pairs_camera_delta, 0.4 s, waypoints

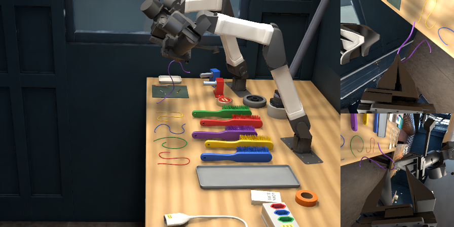R 34 -239 1840, 19 67 -72, 46 -71 -54, 36. L 28 -190 1778, -44 26 86, -6 95 -32, 0. Camera 812, 4 -91 -40

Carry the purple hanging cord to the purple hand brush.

R: position x=+0 y=-1 z=-1 rotation rx=-0.5 ry=-0.2 rz=-0.2 | L: position x=+0 y=-1 z=+1 rotation rx=+0.1 ry=+0.1 rz=-0.2
